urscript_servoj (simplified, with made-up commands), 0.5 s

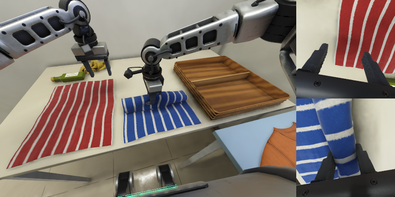R joints 110 23 -117 104 -75 69 -22, 413 -70 52, 0 0 -100, 100 9 0, 36. L joints 92 27 -80 76 -91 101 50, 524 141 132, 0 0 -100, -1 100 0, 66. Torso joints 320. Base. Head -9 49. Camera 117 -12 390, 65 -10 -75, -15 -99 0
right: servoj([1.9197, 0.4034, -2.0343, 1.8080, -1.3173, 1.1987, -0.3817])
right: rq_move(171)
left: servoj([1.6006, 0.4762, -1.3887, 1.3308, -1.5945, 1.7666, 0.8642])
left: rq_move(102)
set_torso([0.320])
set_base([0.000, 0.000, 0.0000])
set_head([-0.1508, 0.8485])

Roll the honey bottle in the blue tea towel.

right: servoj([1.9780, 0.4279, -2.0745, 1.9617, -1.5247, 1.1020, -0.1910])
right: rq_move(193)
